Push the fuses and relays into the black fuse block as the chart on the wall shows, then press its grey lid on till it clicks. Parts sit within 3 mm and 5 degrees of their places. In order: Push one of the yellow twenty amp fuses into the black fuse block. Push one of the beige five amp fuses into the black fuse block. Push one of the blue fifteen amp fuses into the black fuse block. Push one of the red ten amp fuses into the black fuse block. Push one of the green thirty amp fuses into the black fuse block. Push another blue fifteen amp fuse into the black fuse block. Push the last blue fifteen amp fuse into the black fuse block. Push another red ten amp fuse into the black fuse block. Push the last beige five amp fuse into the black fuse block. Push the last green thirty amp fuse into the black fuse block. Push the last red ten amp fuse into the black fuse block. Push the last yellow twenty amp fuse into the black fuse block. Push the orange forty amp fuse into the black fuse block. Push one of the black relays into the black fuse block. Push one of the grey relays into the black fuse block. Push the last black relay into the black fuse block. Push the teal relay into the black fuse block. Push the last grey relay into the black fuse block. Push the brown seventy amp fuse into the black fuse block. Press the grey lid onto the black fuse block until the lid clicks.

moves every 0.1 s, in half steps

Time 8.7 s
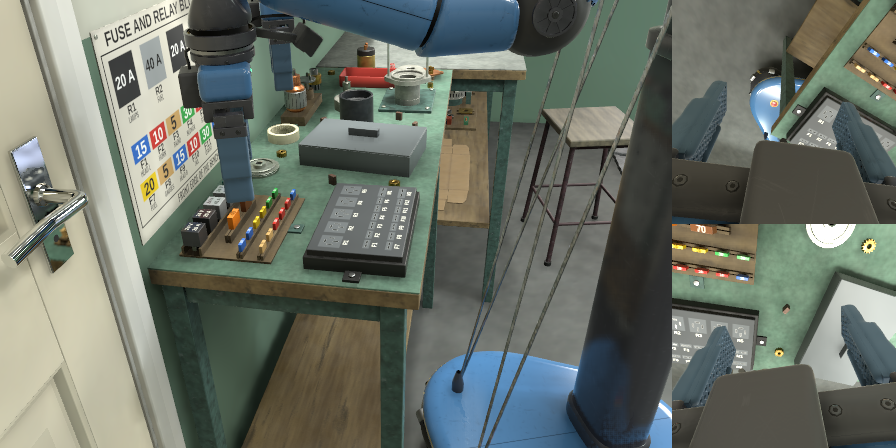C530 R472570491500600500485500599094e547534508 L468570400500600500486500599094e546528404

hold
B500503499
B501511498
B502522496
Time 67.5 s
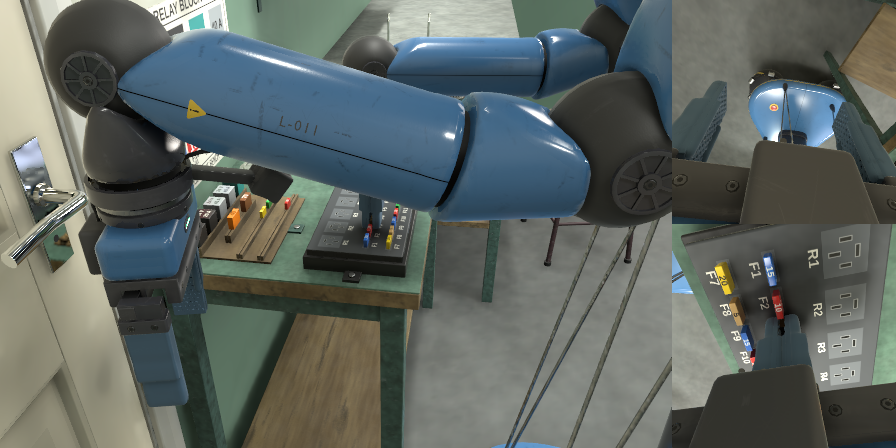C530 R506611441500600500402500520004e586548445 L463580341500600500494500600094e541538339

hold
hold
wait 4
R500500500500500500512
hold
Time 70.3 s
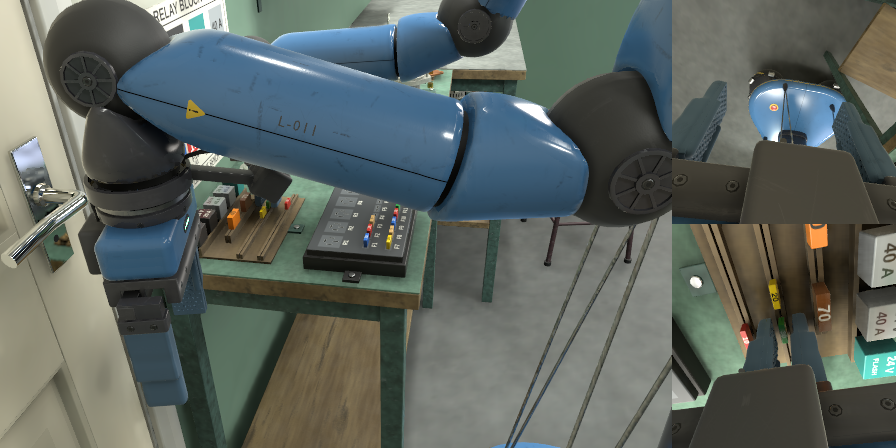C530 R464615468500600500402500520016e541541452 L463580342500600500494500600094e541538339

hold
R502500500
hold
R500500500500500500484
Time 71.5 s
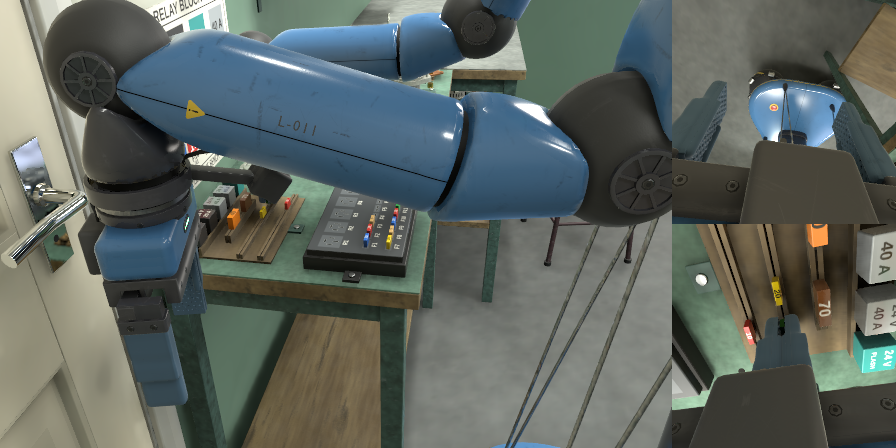C530 R465612468500600500402500520004e542541452 L463580342500600500494500600094e541538339

R548458477
R580468463
R594482456
R598494453
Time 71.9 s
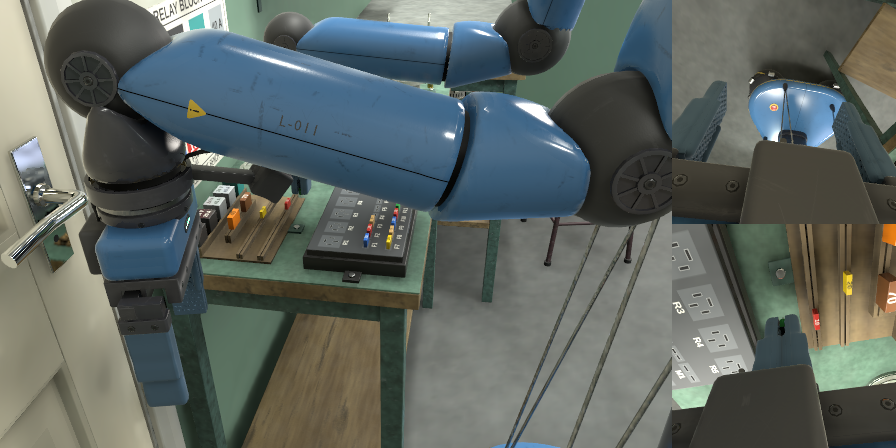C530 R482606459499600500402499520004e559546448 L463580341500600500494500600094e541538339

R598502453
R594502456
R587502459
R574504464
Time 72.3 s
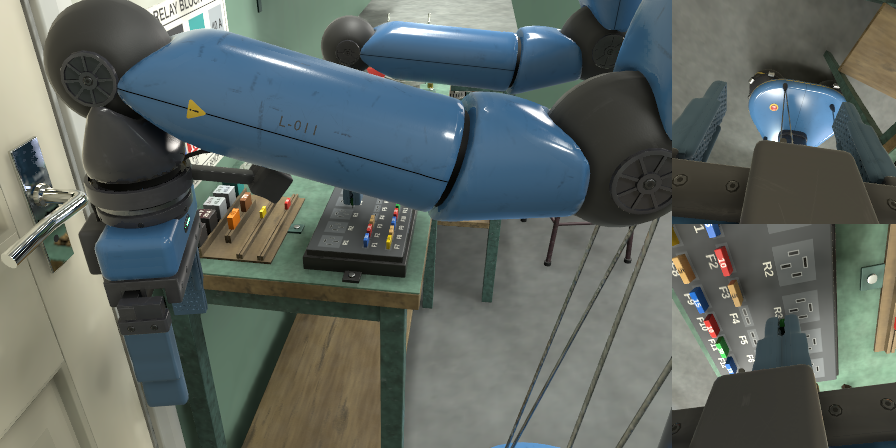C530 R499606451500600500402499520004e580548445 L463580342500600500494500600094e541538339

R554510475
R532512486
R513508493
hold
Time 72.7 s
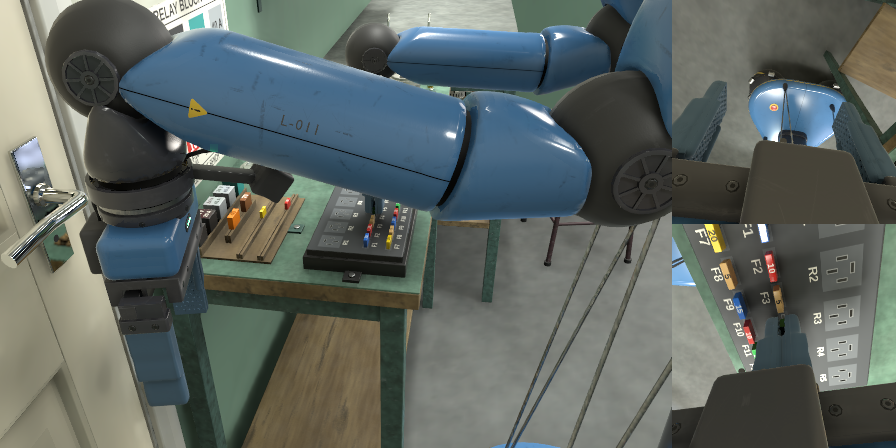C530 R507608447500600500402500520004e588547445 L463580341500600500494500600094e541538339

hold
hold
R502506501
R502512501
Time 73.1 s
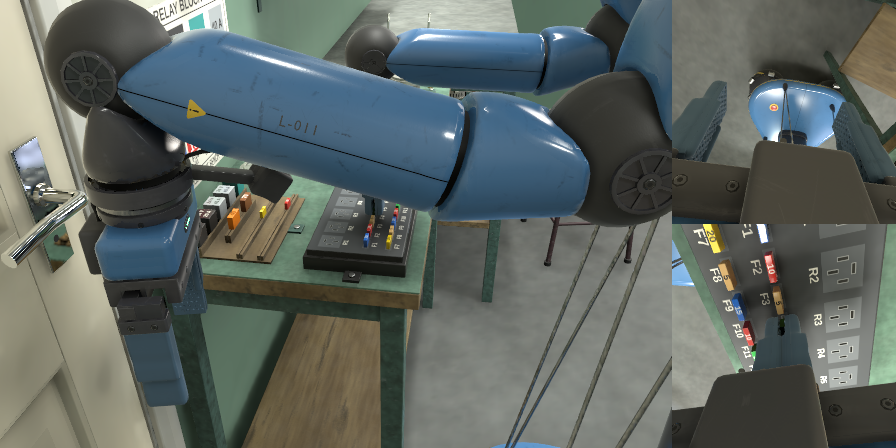C530 R507609447500600500402500520004e588547445 L463580341500600500494500600094e541538339

R500518502
R500522500
R500514500
R500500502
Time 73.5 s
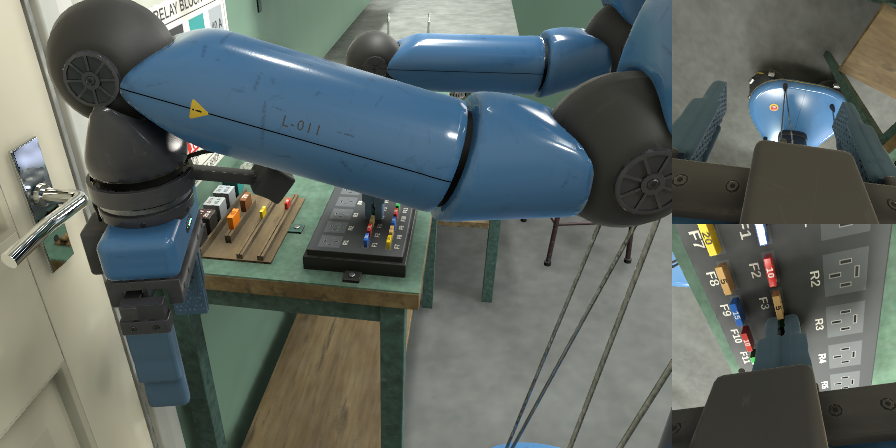C530 R507611447500600500402500520004e587547445 L463580341500600500494500600094e541538339

R500496502
hold
hold
hold
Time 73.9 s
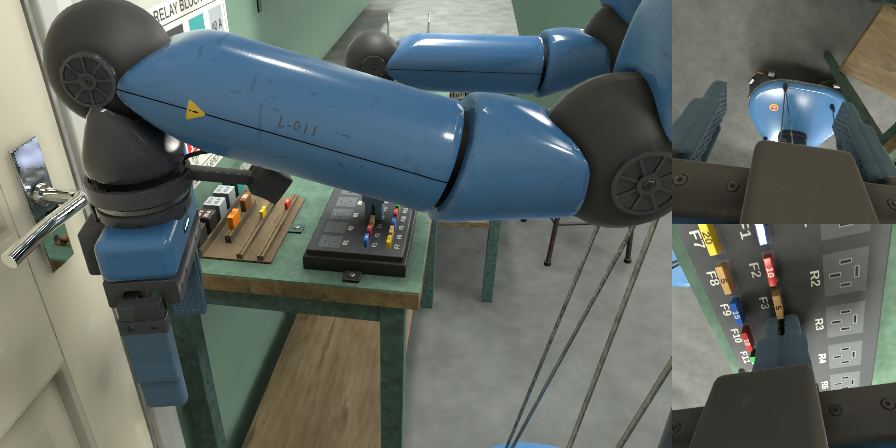C530 R507610447500600500402500520004e587547445 L463580341500600500494500600094e541538339

R500496502500500500512
hold
hold
R502498500
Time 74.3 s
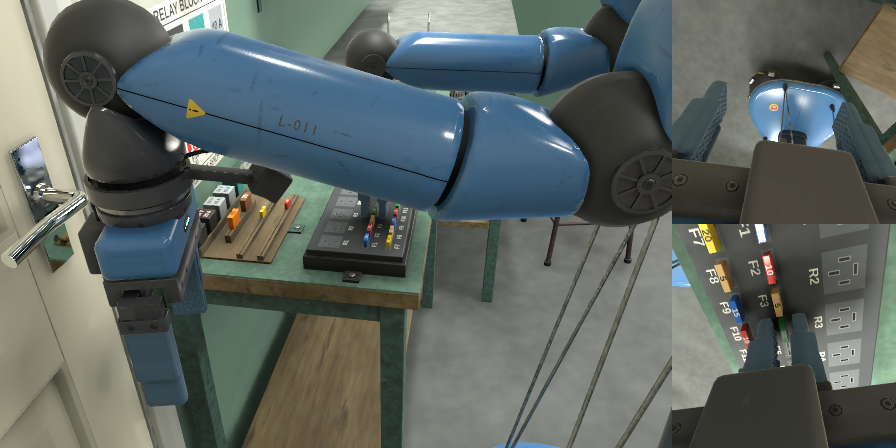C530 R507610447500600500402500520016e587547445 L463580342500600500494500600094e541538339

R500490500
R496470501
R474464512
R440480532
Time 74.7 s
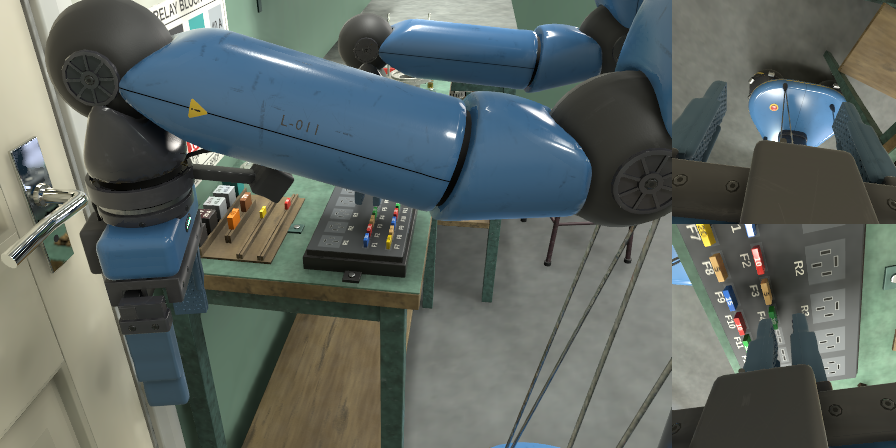C530 R503605449500600500402500520016e585548445 L463580341500600500494500600094e541538339

R416494546
R408500548
R408502548
R411506549
